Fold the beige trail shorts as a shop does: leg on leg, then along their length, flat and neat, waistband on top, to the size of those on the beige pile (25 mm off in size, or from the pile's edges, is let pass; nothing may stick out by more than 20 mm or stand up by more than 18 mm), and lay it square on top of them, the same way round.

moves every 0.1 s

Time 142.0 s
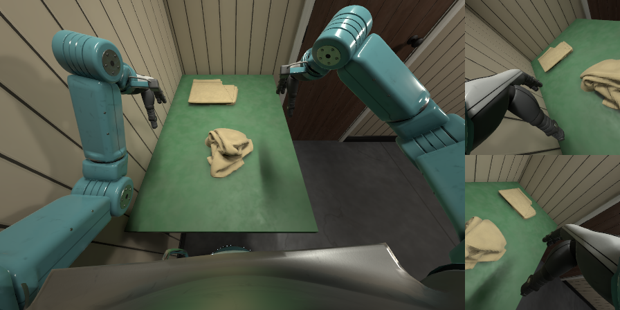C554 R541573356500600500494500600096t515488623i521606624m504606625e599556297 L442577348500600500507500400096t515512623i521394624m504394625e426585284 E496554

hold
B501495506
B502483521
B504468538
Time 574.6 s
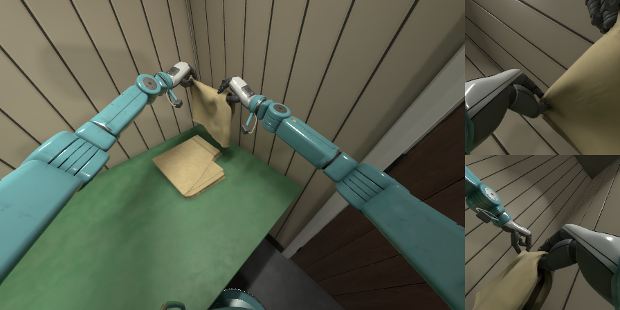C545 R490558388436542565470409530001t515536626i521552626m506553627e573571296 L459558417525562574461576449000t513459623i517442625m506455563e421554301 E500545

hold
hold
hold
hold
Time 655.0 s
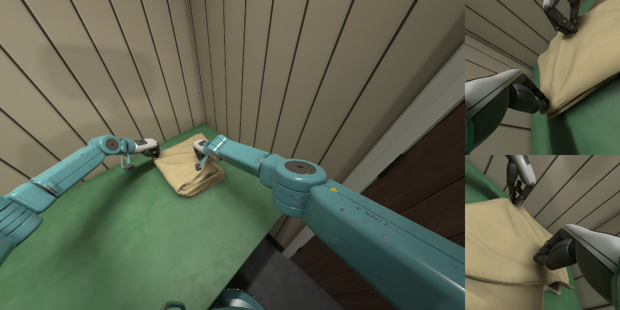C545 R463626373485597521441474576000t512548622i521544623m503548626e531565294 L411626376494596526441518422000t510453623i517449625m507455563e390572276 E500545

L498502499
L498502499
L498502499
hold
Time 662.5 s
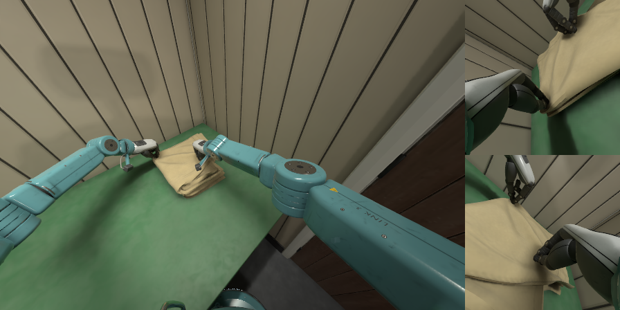C545 R463626373485597521441474576000t512548622i521544623m502548626e531565294 L410626375494596526441518422000t510453623i517448625m507455563e390572276 E500545

R501499501t503487502i501515502m501511500 L499499500t506513501i499492500m500501506
R501498501t503484503m501513500 L499498500t505515501i498489500m500501509
R500497500t503484503i501517502m501512500 L500497501t504516502i498488501
R500496500t503488502i499511501 L500497501t502514502i498490501m500500505
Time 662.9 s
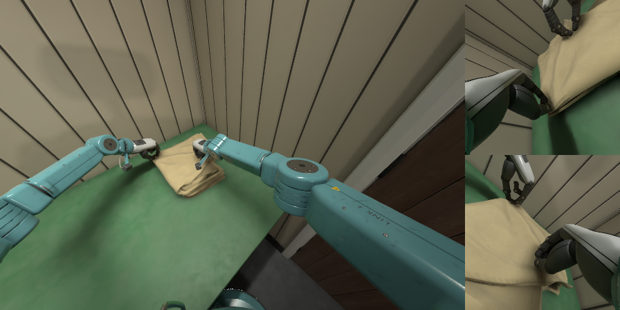C545 R463625373485597521441474576008t514536624i522558625m503561626e533564295 L410625375494596526440517422002t515465624i516439625m507457572e389571275 E500545

R500497500t501492501i499505500m501502499 L500496500t502510501i499494501
R500496500t501494501 L500496500t501507500i500499500
R500495500i500499500m500499500 L500495500t500502500
R500494500 L500494500t499492499i501505499m500500499
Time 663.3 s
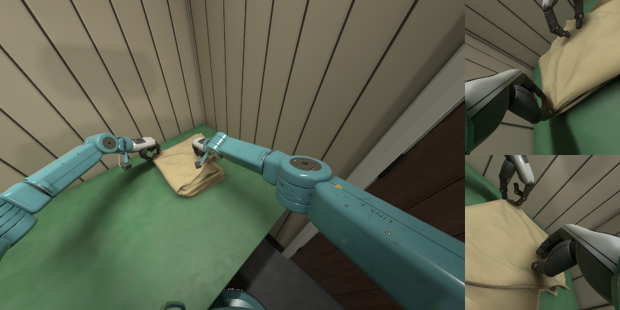C545 R463623373485597521441474576018t516529625i521563625m504563625e534564296 L410623375494596526441517422014t517474624i515435625m507456574e389571275 E500545

R500493500t499500500 L500492500t500484497i502511497m500500497
R500493500t499502500 L500492500t501478494i503517494
R500493500 L500492500t501480494i502516494m500500497
R500492500t500502500 L500492500t498508503i498492503m499500502
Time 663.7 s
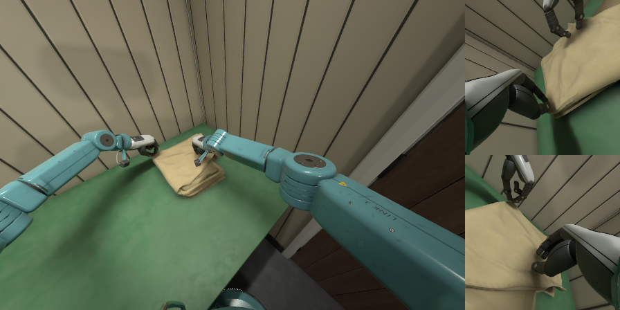C545 R463620373485597521441474576017t515530625i521562625m504563625e536563297 L410620375494596526441517421000t517458621i517447622m507456571e388569275 E500545

R500493500 L500493500
R500494500t500499500i500502500m500502500 L500495500t499512503i498490503
R502496499501501501500t500493500i500507500m500507500 L500497499502500499500t500512501i499490501
R504497497503501503500t500491500i500509500m500509500 L499498498504501496500t501511500i500490500
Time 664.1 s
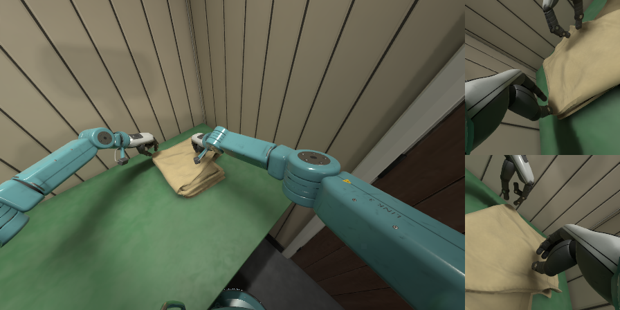C545 R464617373485596522441474577020t515529625i521564625m504565625e538562298 L410618375495596527441519422009t515470625i515437625m506456574e387569274 E500545

R507498494504501503500e525503506 L497499496505502495500
R509497492505502503500i500504500e528504505 L496500495505502495500t500505500
R512497490505502504500e530508503 L495500494505501494500
R515497488504502504500 L494499493505501494500
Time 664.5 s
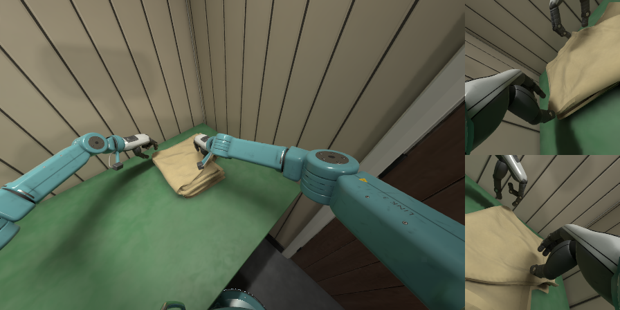C545 R467616370480594529445465576034t515522625i521572625m504572625e550564299 L409617373503594534441529425021t515478625i516429625m506456574e384571270 E500545

R518498486504502503500 L493500492505502494500
R518498485504502503500 L493500491505502495500
R519499485504502504500 L492500490505501495500
R519499485505502504500 L492500490505501495500
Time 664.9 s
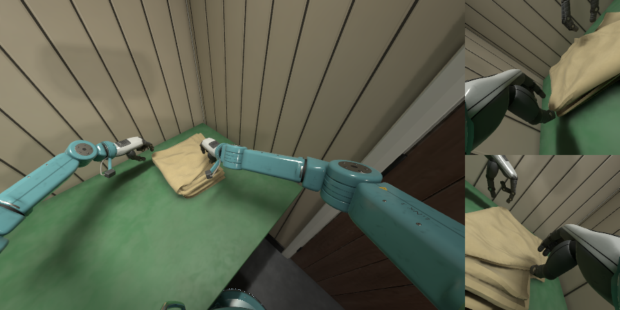C545 R475614364477591535449458575035t515522625i521572625m504572625e563570297 L406617370511591541442539429021t515478625i515429625m506456574e382573264 E500545

R519500485505502503500 L493500490505502494500
R519500486504502503500 L493500491505502494500
R518500486504501503500 L492501491505501495500
R516500487505502503500 L493501491505501495500
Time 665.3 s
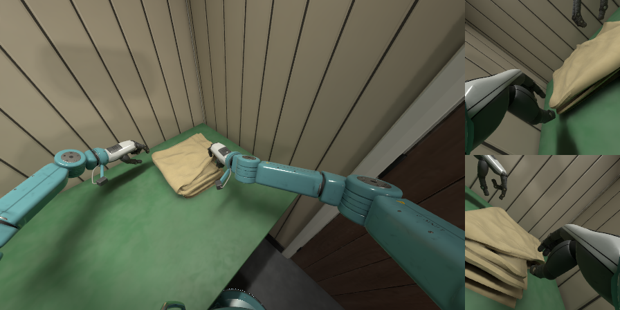C545 R483614358473587542453450573035t515522625i521572625m504572625e574577292 L403616366519586547444549433021t515478625i515429625m506456574e381577259 E500545

R514501488505502503500e517511488 L493501492504502495500
R513501490505502503500 L493502493503502495500
R513502490505501503500 L494502493503501496500
R512503490505501503500 L494502492504501496500
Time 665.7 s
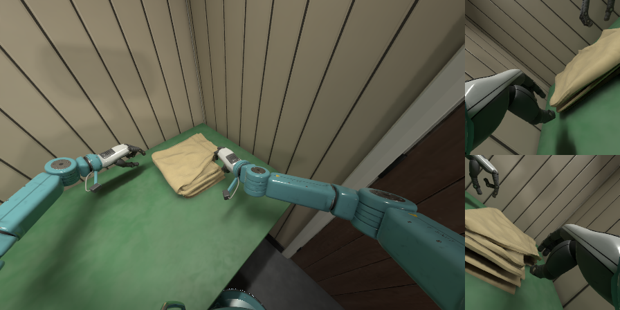C545 R489614354471582549458443570035t515522625i521572625m504572625e581582286 L401617363526582551446556437021t515478625i515429625m506456574e382580255 E500545

R511503490505502503500 L494502492504501496500
R512504490505502503500 L494503493503501496500
R512505490505502503500 L493503493503502496500
R512505491506502503500 L493503493503502496500
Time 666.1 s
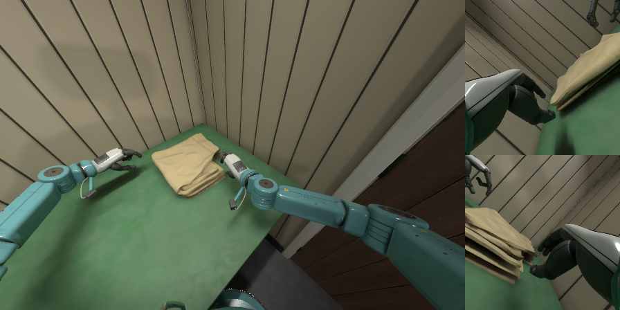C545 R494615350468577556462436567035t515522625i521572625m504572625e586588279 L398618360532577555448563442021t515478625i515429625m506456574e383583253 E500545

R511506491506501503500 L494504493504501496500
R511506491505501503500 L494504492504501496500e502504497
R510506491505502503500 L493504492504501496500e502503498
R511506491505502503500 L493504493504501496500
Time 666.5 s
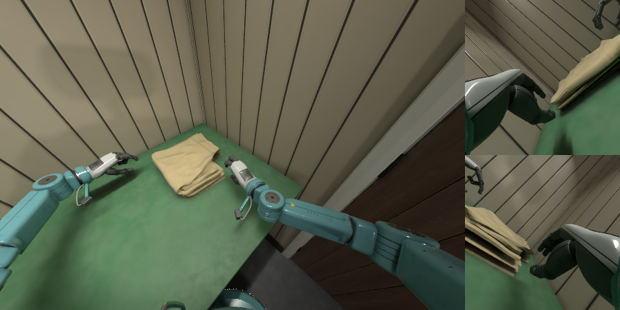C545 R498618346467570563467429562035t515522625i521572625m504572625e589593271 L395619357538572559452569446021t515478625i515429625m506456574e385585252 E500545

R510507491505502503500e506509484 L494506493503501496500
R510507492505502503500 L494505493503502496500
R506506494504501502500 L495503495
hold
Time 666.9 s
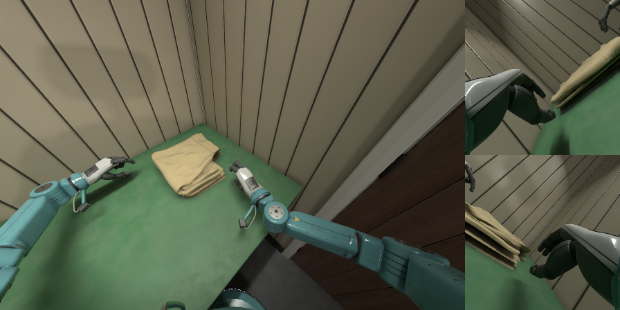C545 R502620343465565568471424558035t515522625i521572625m504572625e591597265 L393620354543567561454574450021t515478625i515429625m506456574e386587253 E500545

hold
hold
R491495503498499499500
R482491504496498498500
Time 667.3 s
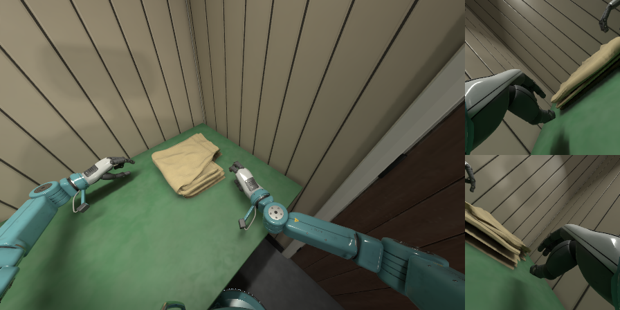C545 R501619343465565567470424558035t515522625i521572625m504572625e590596266 L393620354542567561454574450021t515478625i515429625m506456574e386587253 E500545

R478490504495497497500 L500501500500500499500
R478490504495497497500
R480491504495497497500
R480492503495497497500
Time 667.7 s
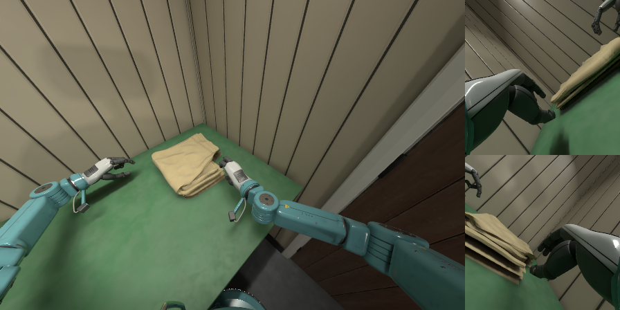C545 R492616345465571561465430562035t515522625i521572625m504572625e585593274 L393621354543567561455574450021t515478625i515429625m506456574e386587253 E500545

R481493503495497497500e488488520
R482495503495497497500e488487519
R483497502495497497500
R484498501495497497500
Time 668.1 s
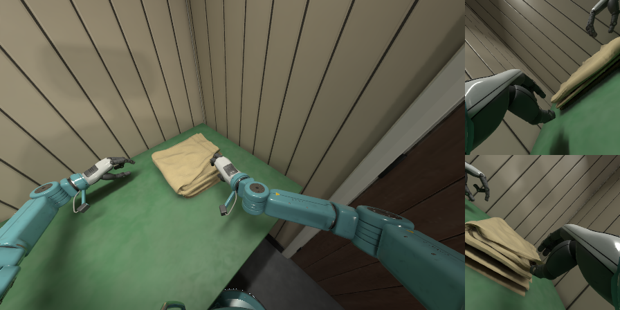C545 R484614346466577554459436565035t515522625i521572625m504572625e580589281 L393621354543567561455574450021t515478625i515429625m506456574e387587253 E500545

R483498501495497497500
R483500500496497497500
R483501499496497498500
R483502499496498498500
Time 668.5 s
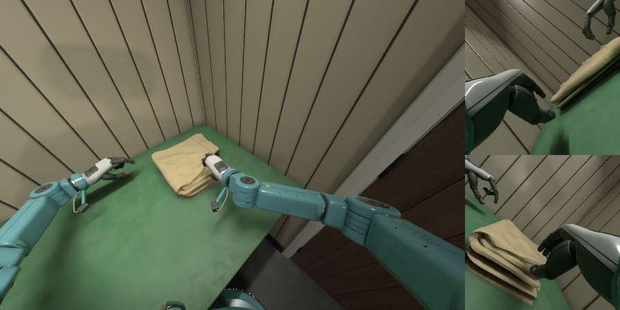C545 R477614346467582547454442567035t515522625i521572625m504572625e574586286 L393621354543567561455574450021t515478625i515429625m506456574e387587253 E500545

R484503499496497497500
R485504499497497497500
R486504499497497497500
R488504499496497497500e490491509
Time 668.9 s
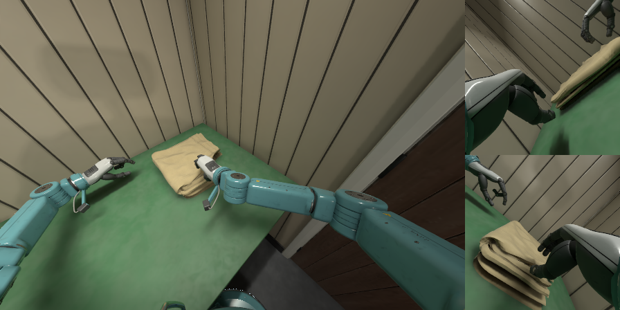C545 R470616345469585542449448568035t515522625i521572625m504572625e568584289 L393621354543567561455574450021t515478625i515429625m506456574e387587253 E500545

R491504499496497497500e492490508
R495505500496498498500e495492506
R497505500
R498505500499499500500
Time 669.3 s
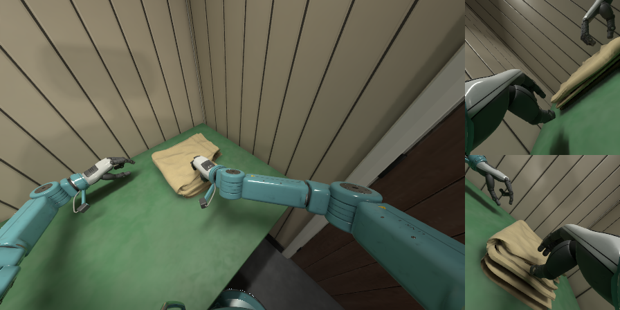C545 R467618345471588537445453569035t515522625i521572625m504572625e566581291 L393621354543567561455574450021t515478625i515429625m506456574e387587253 E500545

R499506500
R500506501
R500507500
R500506500
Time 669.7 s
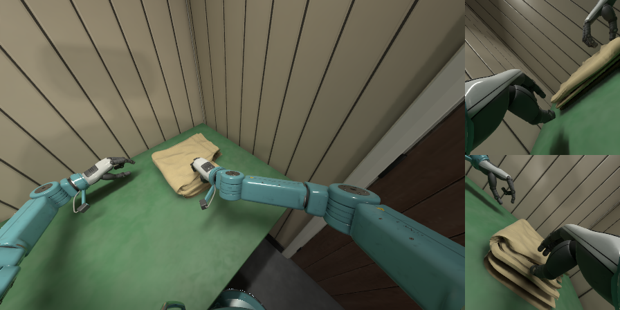C545 R467620345470588536445453569035t515522625i521572625m504572625e565582290 L393621354543567561455574450021t515478625i515429625m506456574e387587253 E500545

R500504500
hold
hold
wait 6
R501502500
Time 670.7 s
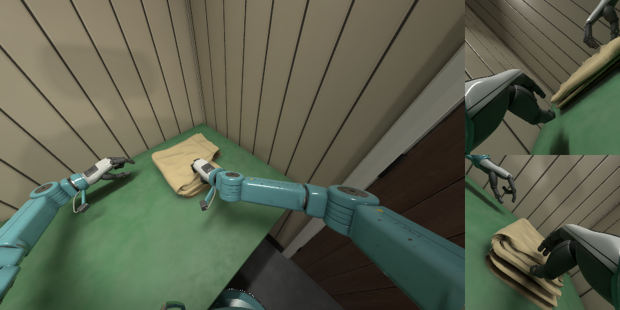C545 R467621345470588536445453569035t515522625i521572625m504572625e565582290 L393621354543567561455574450021t515478625i515429625m506456574e387587253 E500545

R501504500
R500505500
R499504500
R500504500
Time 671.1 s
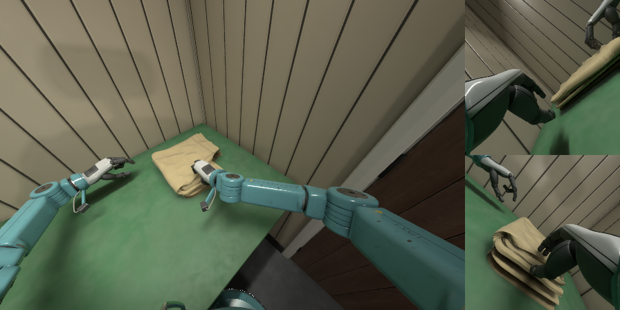C545 R467623345470588536445453569035t515522625i521572625m504572625e565583289 L393621354543567561455574450021t515478625i515429625m506456574e387587253 E500545

R500504500
R500504500
R500504500
R500505500
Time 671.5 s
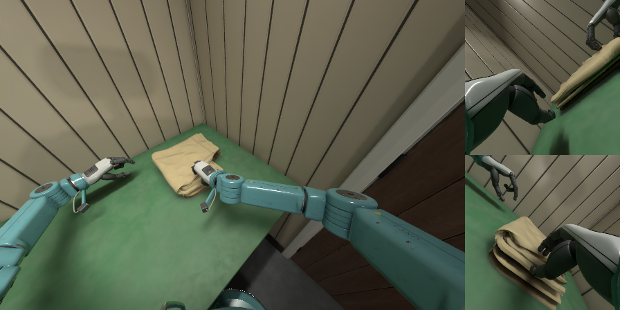C545 R467624345470588536445453569034t515522625i521572625m504572625e564584289 L393621354543567561455574450021t515478625i515429625m506456574e387587253 E500545

R500505500t500499500
R500500500
hold
Rt501497500
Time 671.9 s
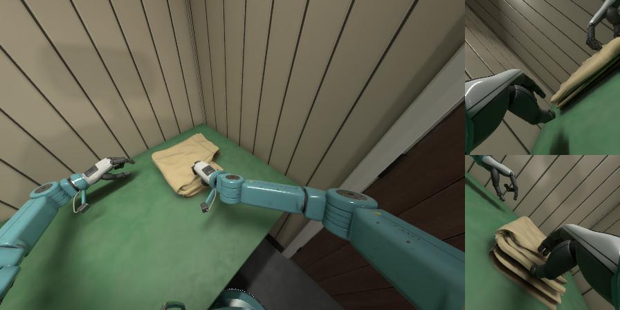C545 R467624345470588536445453569034t515523624i521572625m504572625e565584289 L393621354543567561455574450021t515478625i515429625m506456574e387587253 E500545

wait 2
Rt500498500
hold
R500501499
Rt500498501
R500502500
hold
Rt501497501
